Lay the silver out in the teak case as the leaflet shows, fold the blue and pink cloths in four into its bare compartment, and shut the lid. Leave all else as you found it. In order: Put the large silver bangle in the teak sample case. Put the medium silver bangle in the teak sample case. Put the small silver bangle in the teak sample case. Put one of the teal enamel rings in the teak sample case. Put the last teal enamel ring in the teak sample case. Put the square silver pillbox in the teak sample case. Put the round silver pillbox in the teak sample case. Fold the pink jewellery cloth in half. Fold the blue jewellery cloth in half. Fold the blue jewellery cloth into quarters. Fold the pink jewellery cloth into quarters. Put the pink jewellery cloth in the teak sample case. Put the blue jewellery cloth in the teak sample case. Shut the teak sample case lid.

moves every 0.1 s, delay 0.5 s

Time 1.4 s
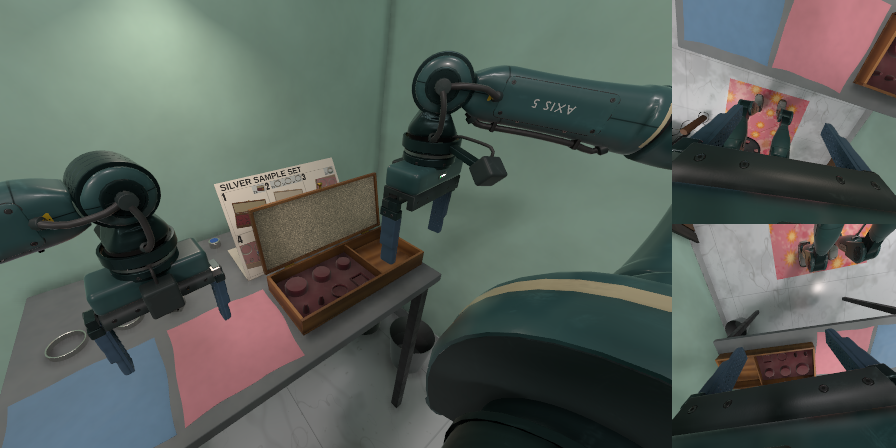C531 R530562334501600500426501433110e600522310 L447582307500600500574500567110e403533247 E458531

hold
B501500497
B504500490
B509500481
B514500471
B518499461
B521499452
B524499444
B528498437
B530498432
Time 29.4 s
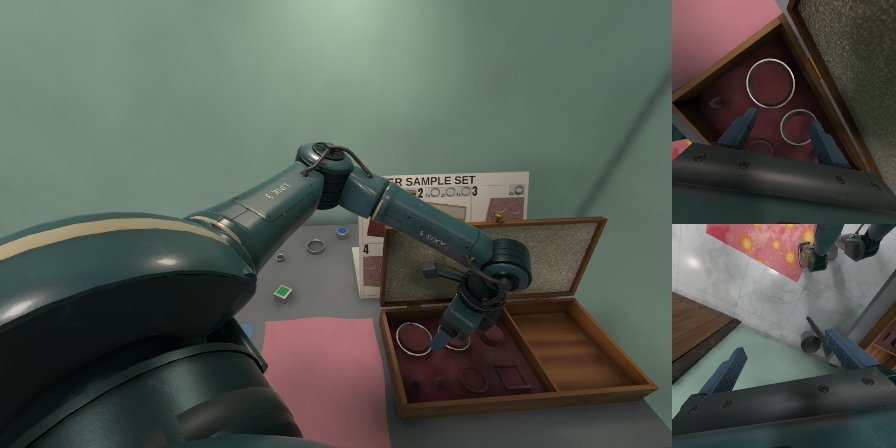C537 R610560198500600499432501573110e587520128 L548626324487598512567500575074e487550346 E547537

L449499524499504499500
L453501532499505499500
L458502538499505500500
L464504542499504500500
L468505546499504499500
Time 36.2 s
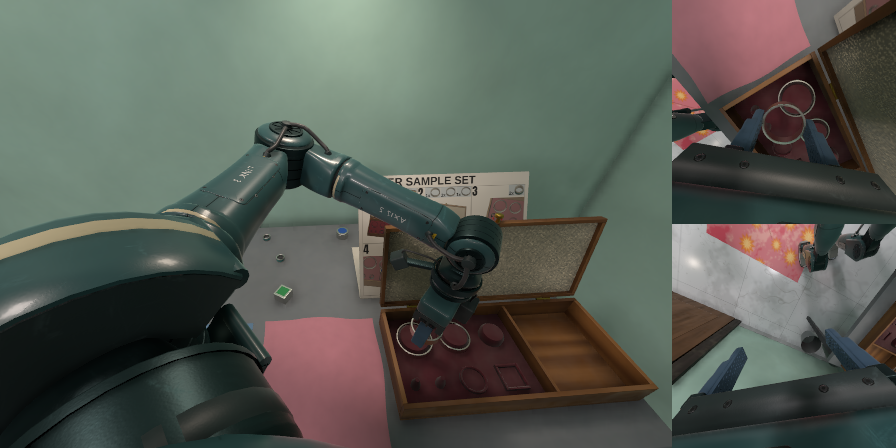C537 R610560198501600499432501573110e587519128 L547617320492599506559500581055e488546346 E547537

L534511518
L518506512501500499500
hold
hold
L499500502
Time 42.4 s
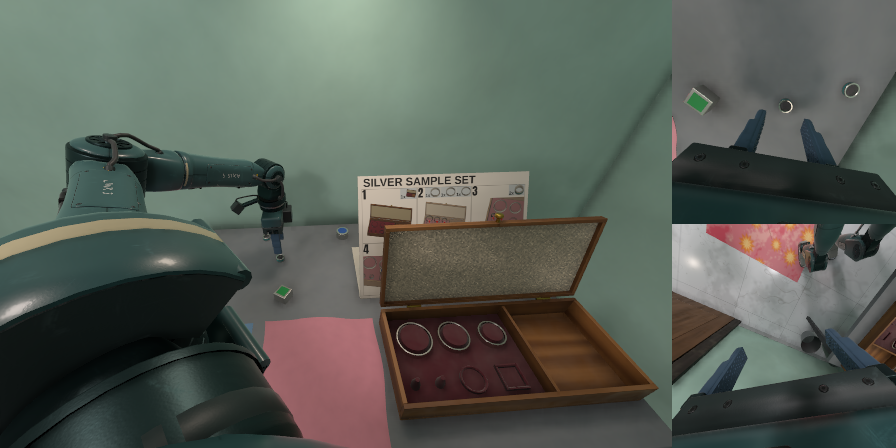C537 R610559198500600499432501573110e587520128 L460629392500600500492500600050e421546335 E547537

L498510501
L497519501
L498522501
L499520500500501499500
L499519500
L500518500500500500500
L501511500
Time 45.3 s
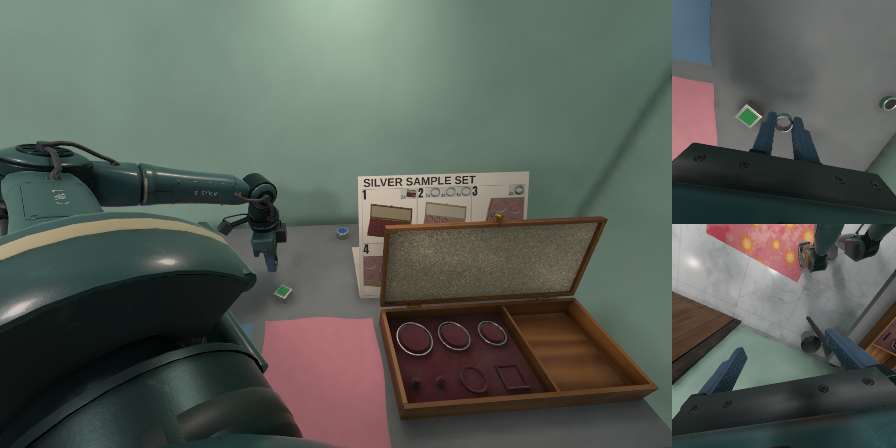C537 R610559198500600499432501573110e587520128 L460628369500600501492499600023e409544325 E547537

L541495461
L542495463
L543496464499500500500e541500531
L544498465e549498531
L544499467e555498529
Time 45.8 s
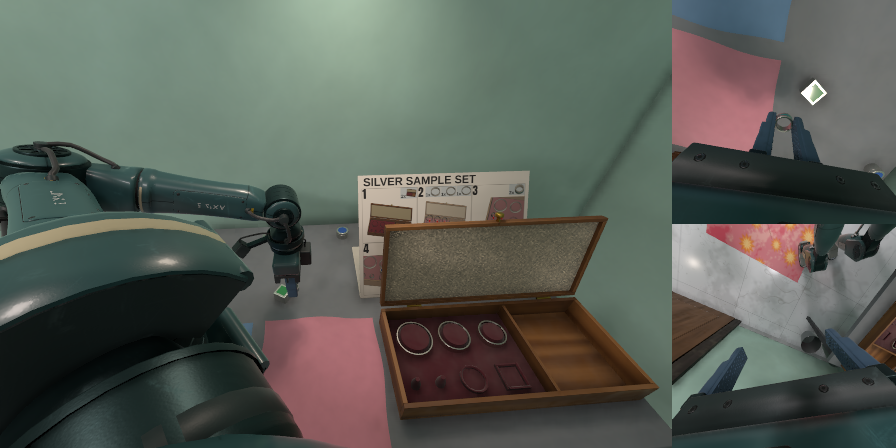C537 R610559198500600499432501573110e587520128 L481622343500600501492499600023e411545327 E547537

L545500467e559501525
L547500469e562503520
L548501469e565504514
L547504471e565505507
L546507473e562507501
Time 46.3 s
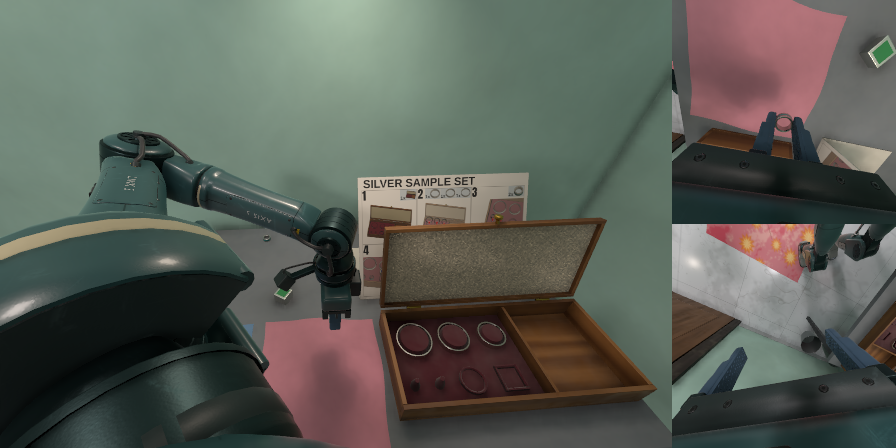C537 R610560198501600499432501573110e587520128 L504621324500600500492500600023e435546343 E547537

L538511480e548510497
L528513487e535508495
L515508494e517505497
hold
L500500500
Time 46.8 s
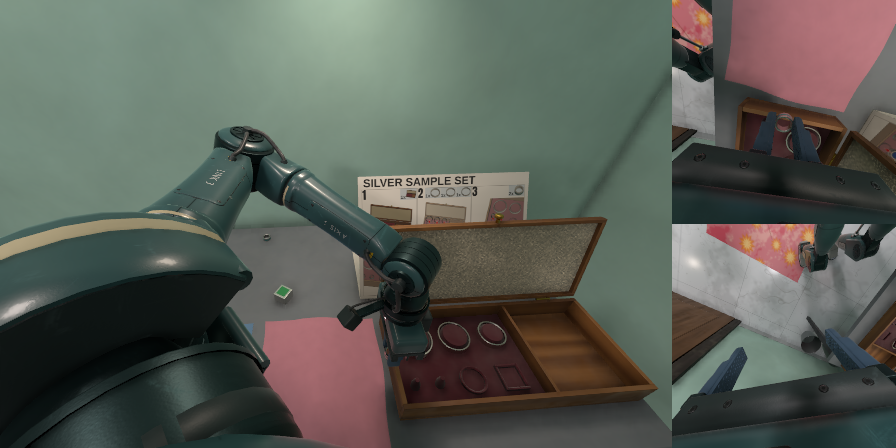C537 R610560198501600499432501573110e587520128 L530622308500600500492500600023e470548349 E547537

hold
hold
L499509501
L498517501500500501500
L498517501
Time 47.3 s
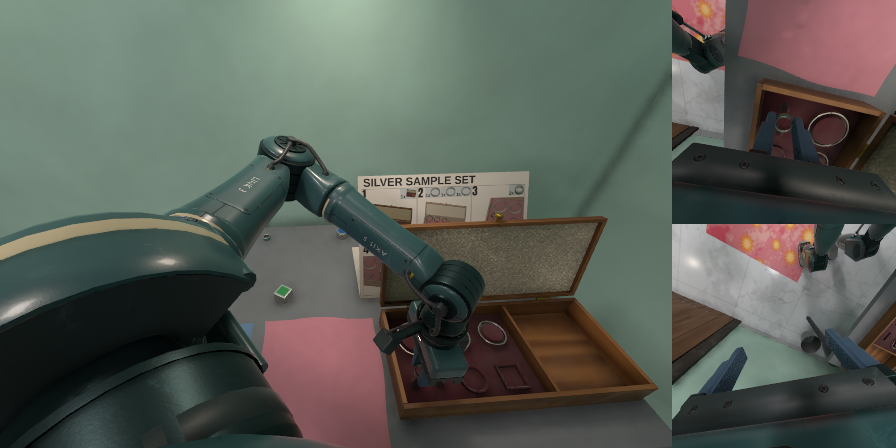C537 R610559198500600499432501573110e587520128 L537626305500600500492500600023e480550348 E547537

L499514500
L500513499
L501513500
L500513500
L500512500500500500510
L500507500500500500509
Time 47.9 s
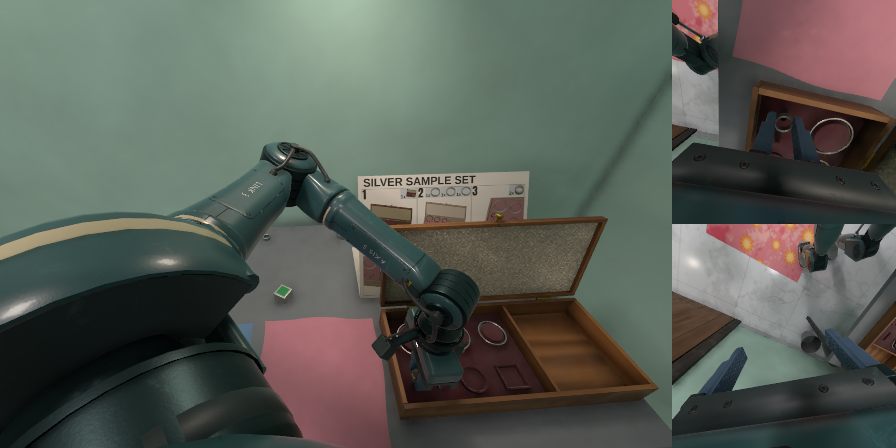C537 R610559198500600499432501573110e587520128 L537632305499600500492500600023e480554347 E547537

hold
hold
hold
hold
L500487500
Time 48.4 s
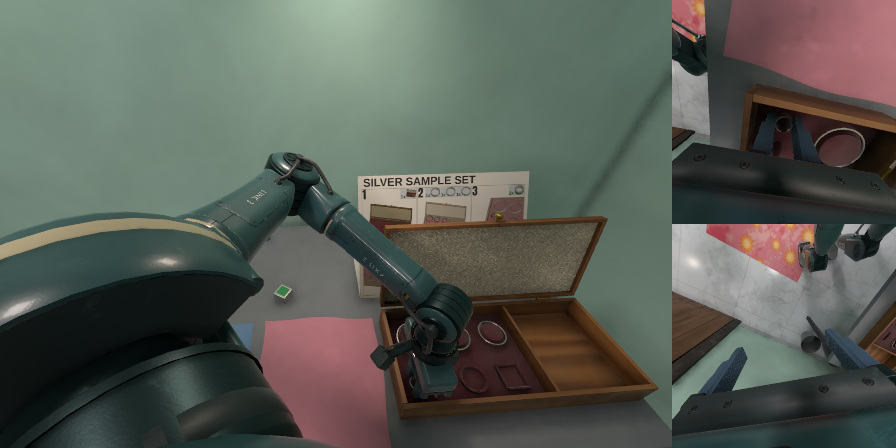C537 R610559198500600499432501573110e587520128 L537638305499600500492500600029e481557346 E547537

L498475502
L490471508500504500500
L480474515500508500500e473478506
L469477523500511501500e460480505
L462481530500513502518e449485502
L459486533500514502500e443488498
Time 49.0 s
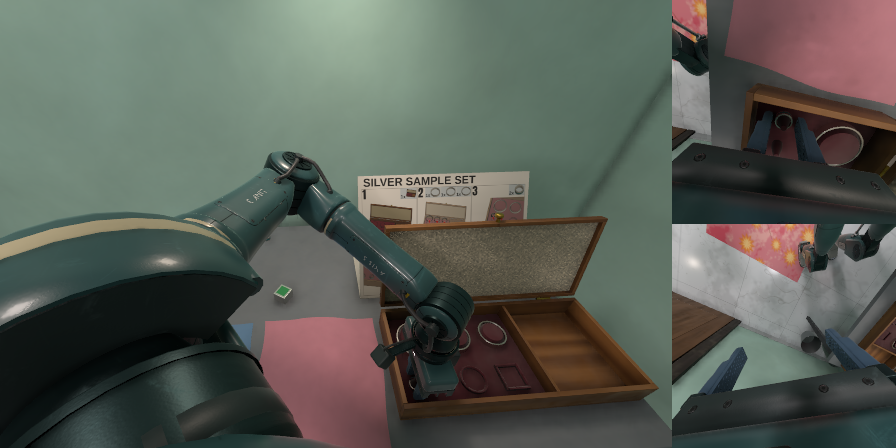C537 R610559198500600499432501573110e587520128 L537633305499600500492500600032e480554347 E547537

L460489536500515501500
L460492537500515501500
L461493537500515502500
L461494539501515502500
L462496540501515501500
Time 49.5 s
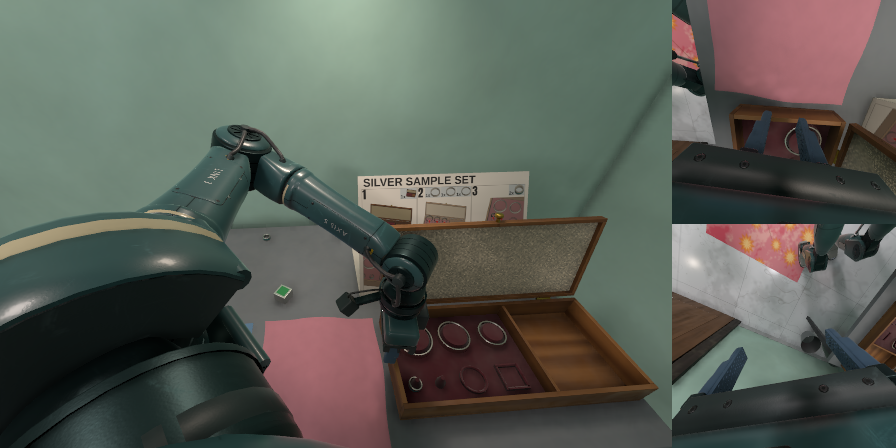C537 R610560198500600499432501573110e587520128 L520622318498600500513500599044e456545348 E547537

L462498541501514502500
L463499540501514502500
L463501541501515501500
L463502542501515501500
L464502543501515501500
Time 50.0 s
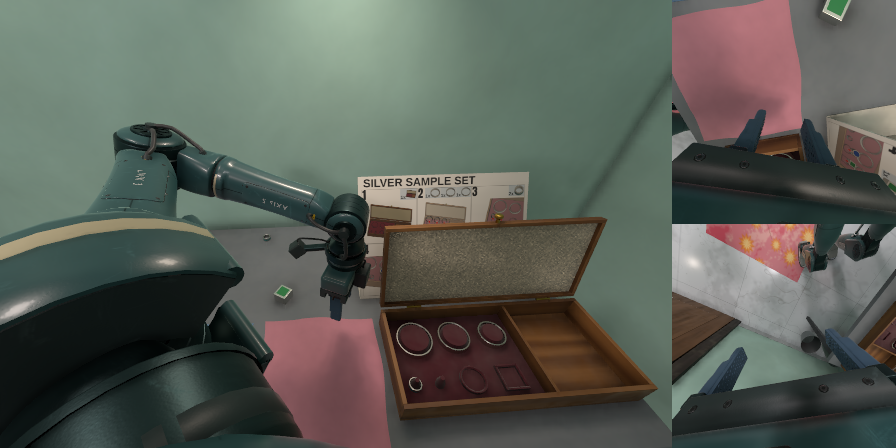C537 R610560198500600499432501573110e587520128 L498618339496600501540500592050e428544340 E547537

L466503543502515501500
L467504544502515501500
L467505544502515502500
L468507545501514501500
L470507545501512501500
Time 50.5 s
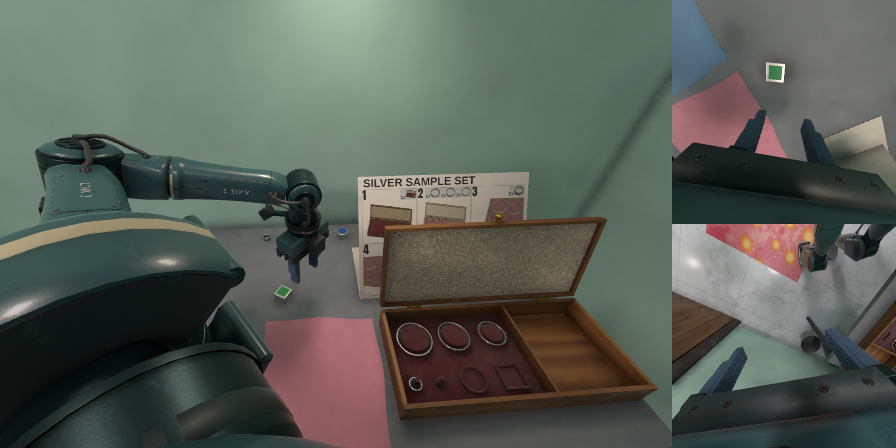C537 R610560198500600499432501573110e587520128 L478619361495600504562500578050e415545330 E547537

L471508546501508501500
L473510546501504500500
L476511547
Re500500501 L479512547e531502521
L484512541501500501500e534502521
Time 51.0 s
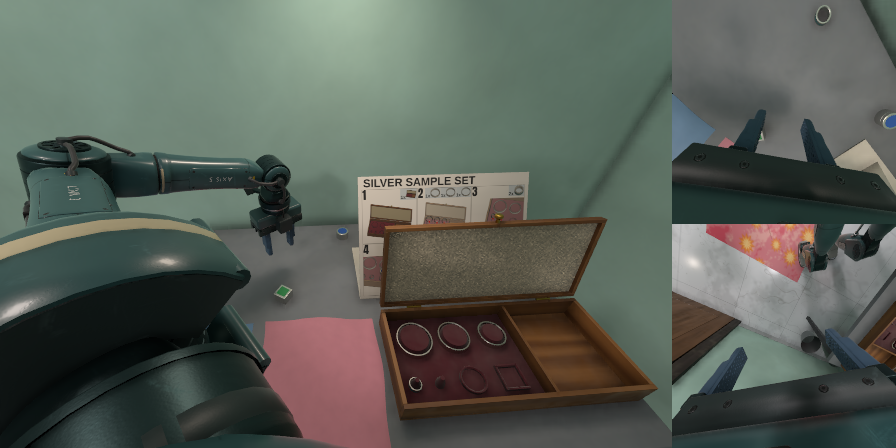C537 R610560198500600499432501573110e587520128 L462621382495600507579500561050e413545329 E547537

L490508534
L495506518
hold
hold
L501500500
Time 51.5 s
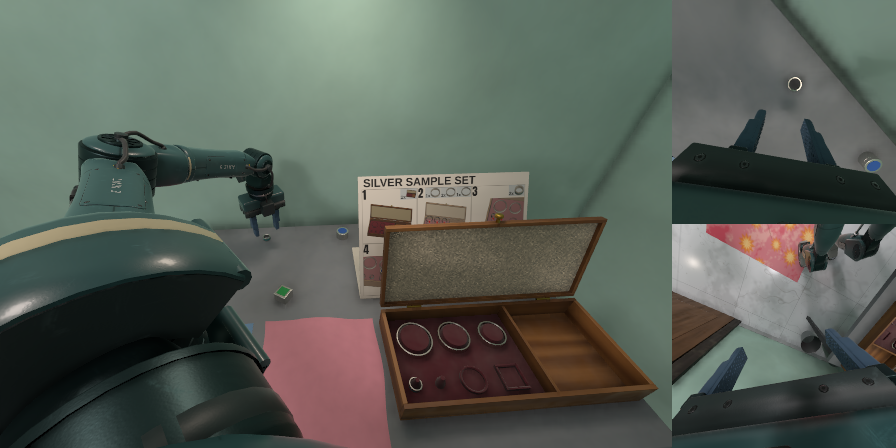C537 R610559198500600499432501573110e587520128 L447627409495600507582500557050e427546339 E547537

hold
hold
hold
L499509501
L497519502500501500500
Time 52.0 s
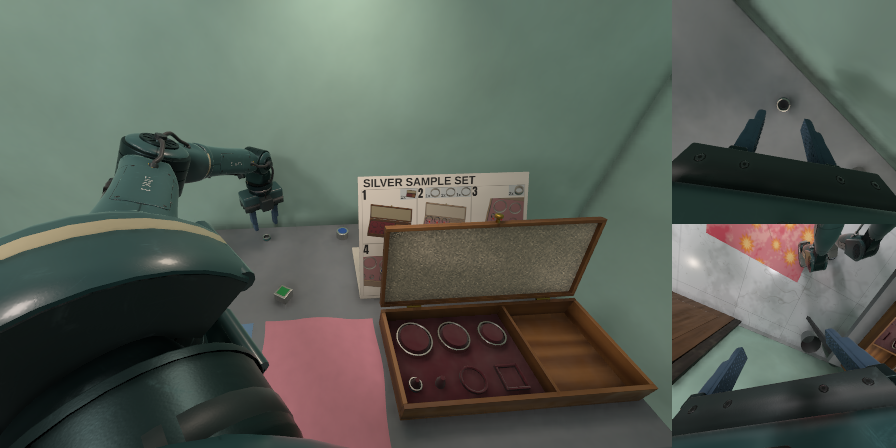C537 R610560198500600499432501573110e587520128 L446629414494600508582500557050e432547342 E547537

L497522502
L498520502
L499519501
L499518501
L499511501
L500504501
hold
